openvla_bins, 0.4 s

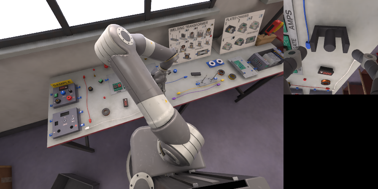R 72 -46 905, -30 60 74, 45 77 -44, 89, tips 0 -59 176, 30 121 161, 0 53 178, -30 121 161. Base. Camera 852, 0 -50 -87

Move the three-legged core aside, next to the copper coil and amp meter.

128 139 149 128 127 128 155 128 126 128 128 129 128 128 133 128 128 129 128 128 128 128
